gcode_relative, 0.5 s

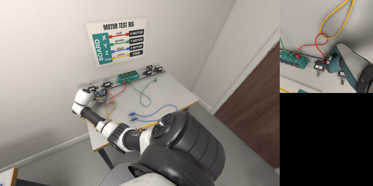R 559 -445 49, 37 -92 -12, -9 9 -99, 1, tips 15 34 124, 17 56 125, 6 45 62, -10 43 56, -22 42 51. Base. Head -58 45. Camera 52 -73 632, 35 -60 -72, -85 -53 3

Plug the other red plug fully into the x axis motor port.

G91 G1 X-3.9 Y-24.4 Z-7.7 A1.4 B-1.4 C-1.2 S0.0
